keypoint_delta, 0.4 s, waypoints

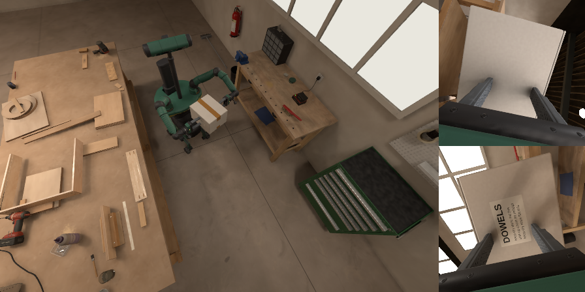R -146 1274 909, 76 1 65, -1 100 -1, 80. L 41 1272 1090, -69 -1 -73, 1 -100 0, 80. Base. Camera 1493, 3 89 45, 100 -4 0

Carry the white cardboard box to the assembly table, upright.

R511496512499500500501491502 L487495490500507499500498502 B478500501
